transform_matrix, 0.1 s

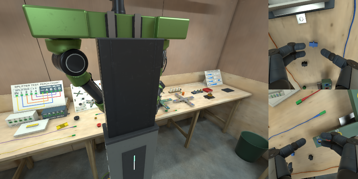R 451 -412 902, 29 3 -96, -30 -95 -12, 35, tips 0 -27 129, 12 26 131, -12 26 131. L 399 -258 859, 3 0 -100, 97 -24 3, 36, tips 0 27 129, 12 -26 130, -12 -26 131. Base. Camera -506 131 1543, 84 -33 -42, -36 -93 1
right matrix: 0.907 -0.304 0.292 0.451 -0.325 -0.945 0.027 -0.412 0.268 -0.120 -0.956 0.902; gripper: 0.035; thumb: 0.000 -0.027 0.129; index: 0.012 0.026 0.131; middle: -0.012 0.026 0.131
left matrix: 0.236 0.971 0.026 0.399 0.972 -0.236 -0.004 -0.258 0.002 0.026 -1.000 0.859; gripper: 0.036; thumb: 0.000 0.027 0.129; index: 0.012 -0.026 0.130; middle: -0.012 -0.026 0.131
base: 0.000 0.000 0.000

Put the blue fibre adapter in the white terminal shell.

right matrix: 0.907 -0.304 0.292 0.451 -0.325 -0.945 0.027 -0.413 0.268 -0.120 -0.956 0.902; gripper: 0.036
left matrix: 0.236 0.971 0.026 0.399 0.972 -0.236 -0.004 -0.261 0.002 0.026 -1.000 0.842; gripper: 0.035
